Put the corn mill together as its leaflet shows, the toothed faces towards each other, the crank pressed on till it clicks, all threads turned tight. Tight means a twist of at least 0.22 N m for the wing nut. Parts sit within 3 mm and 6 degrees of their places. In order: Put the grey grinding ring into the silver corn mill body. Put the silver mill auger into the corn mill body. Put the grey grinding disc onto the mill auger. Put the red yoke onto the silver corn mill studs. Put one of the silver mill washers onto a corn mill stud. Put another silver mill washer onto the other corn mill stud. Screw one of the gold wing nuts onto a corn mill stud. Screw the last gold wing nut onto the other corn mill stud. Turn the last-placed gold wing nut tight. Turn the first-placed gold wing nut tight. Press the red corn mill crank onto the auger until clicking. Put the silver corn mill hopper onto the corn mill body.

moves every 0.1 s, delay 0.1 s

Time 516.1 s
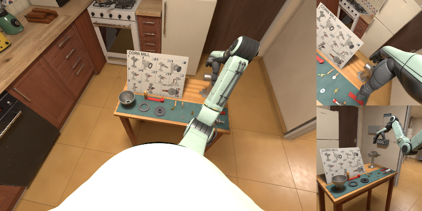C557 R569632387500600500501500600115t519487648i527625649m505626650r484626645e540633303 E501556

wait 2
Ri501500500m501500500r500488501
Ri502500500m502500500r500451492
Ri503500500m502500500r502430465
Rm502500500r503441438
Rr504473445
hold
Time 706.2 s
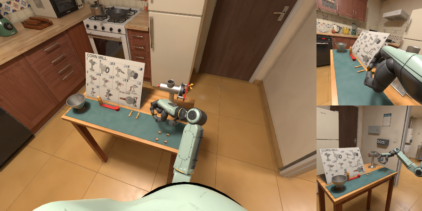C549 R497655366437577508467464587001t522541628i525568631m508554575r487551567e519662265 E531549

R541489493500506517500
R540490495499505517500
R539491498499505517500
R537492502500505517500
R535493504500505516500
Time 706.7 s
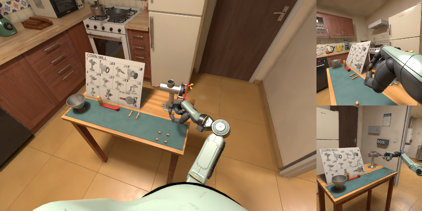C549 R519648364417553516490457590001t522541628i525568631m508554575r487551567e526662263 E531549

R534494507499505517500t503510496i502489493
R532494511499505517500
R530496516499505517500
R527497520499505517500
R524499524499505516500
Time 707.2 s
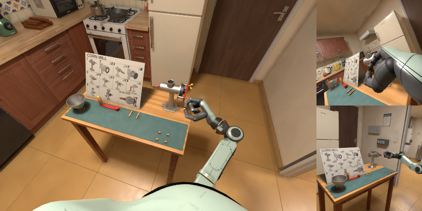C549 R536644371406523524513458590001t523541629i525568630m508554575r487551567e533659268 E531549

R521500526499505515500
R515500525499504513500
R507501521499503510500
R497501514499502505500
R491500507
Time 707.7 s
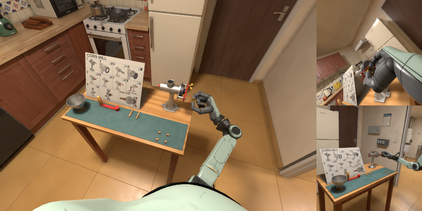C549 R545643383404500529528465590001t523541629i525568630m508554575r487551567e537655275 E531549

R493499502500501500500
hold
hold
hold
hold
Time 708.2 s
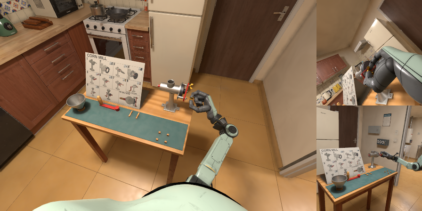C549 R543643384405500530529465589001t523541629i525568630m508554575r487551567e536656274 E531549

hold
hold
R497501501500502501500
R495501502500503501500
R494501502500503501500
R494500502
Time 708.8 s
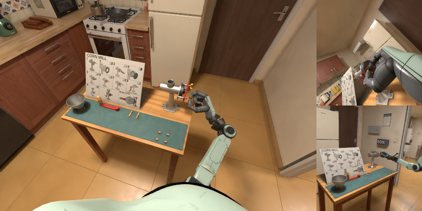C549 R541643385406499534532466588001t523541629i525568630m508554575r487551567e534657273 E531549

R495501502
R496500501
R496500501
R497500501499501500500
R499500501497501501500
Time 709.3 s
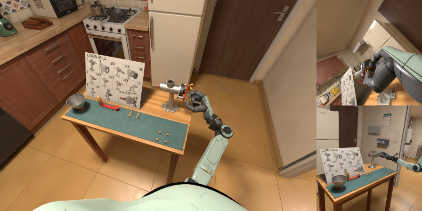C549 R538643386406498534533466588001t524541629i525568630m508554575r487551567e532658272 E531549

R500500500494500502500
R500500500490500504500
R500501500487500505500
R500501499485500505500
R500501499483500505500
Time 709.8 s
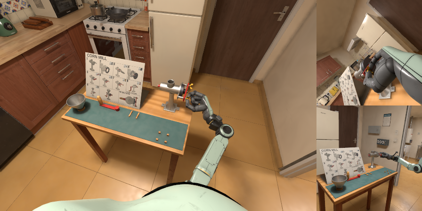C549 R538643386406499535535488593001t523541629i525568630m508554575r487551567e531659270 E531549

R500501500483500505500
R500501499483500505500
R500500499483500506500
R500500500483500506500
R500500499484499505500
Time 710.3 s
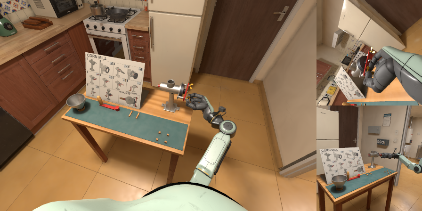C549 R538643386406500535535523591001t524541629i525568630m508554575r487551567e531659269 E531549

R500500499484499505500
R499500499483500505500
R499500499483500505500
R499500499483499505500
R499500499483499506500
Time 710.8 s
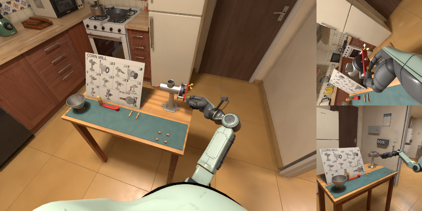C549 R538644385406502535530554579001t524541629i525568630m508554575r487551567e533657274 E531549

R499500499484500506500
R499500499485500505500
R499500499487500504500
R499500499489499503500
R500500500492499502500
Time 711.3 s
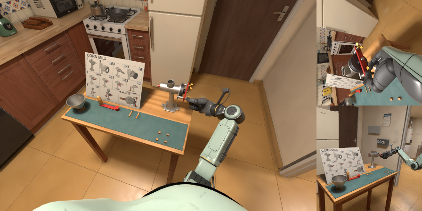C549 R538644385406503534524576561001t524541629i525568630m508554575r487551567e536653279 E531549

R500500500495500501500
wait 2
Rt500507497i501492495
Rt500503499i500497499
Rt500499500i500501500
hold
Rt500499500i500501500
Ri500501500
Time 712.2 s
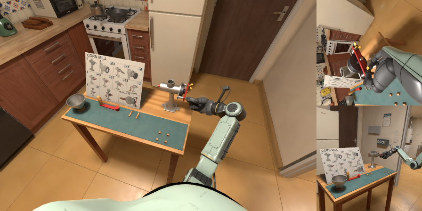C549 R538644385406503534523579557004t524539629i525569631m508554575r487551567e537653280 E531549

Rt500497500i500503500
Rt500493500i499509499m500499504r500499504
Rt499491500i498510500m500498508r500499506
Rt499495500i498507500m500499510r500499507
Rt499500500m500499508r500499507
Rm500500506r500499506
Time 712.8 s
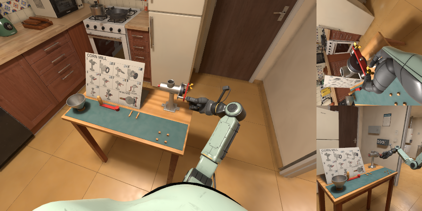C549 R538644385406503534523579557015t523531629i523580630m508552586r487550575e537653280 E531549

Rr500499504
Rr500499502
Rm500500501r500499501
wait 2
R507500497
R513500495501500500500
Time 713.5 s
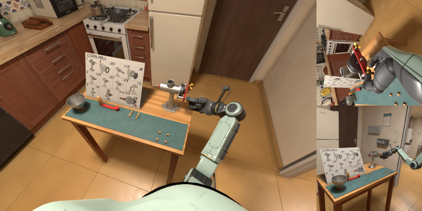C549 R539644384406503534523579557014t522533629i523580630m508552589r487548579e538653280 E531549

R513499495506502498500
R510499496511504496500
R506498496514504495500
R504497497516505495500
R504498497517505495500
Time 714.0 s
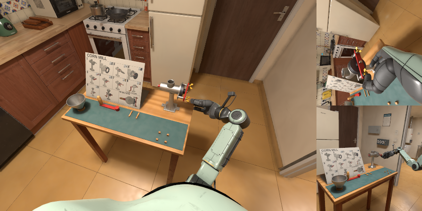C549 R544643383409502540533563571014t522533629i523580630m508552589r487548579e535656273 E531549

R504499497517505495500
R504498497517505495500
R504498497517505496500
R504499497517505496500
R504499497516505495500
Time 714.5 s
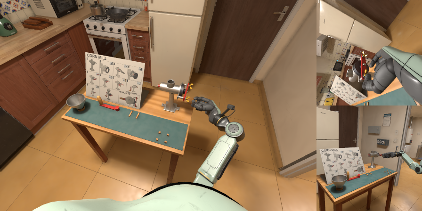C549 R547641381412497548545533583014t522533629i523580630m508552589r487548579e529661264 E531549

R504499497516505495500
R504499497517505495500
R503499497517505496500
R503499498517505496500
R503499498516505495500
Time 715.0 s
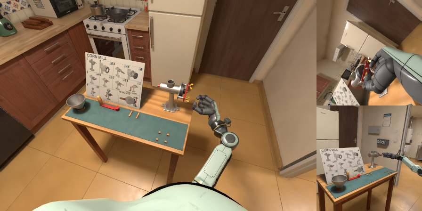C549 R549640380417489554554500584014t522533629i523580630m508552589r487548579e525663259 E531549

R503499498515505495500
R503499498514504496500
R503499498511503497500
R502499499508502498500
R501500499505501499500
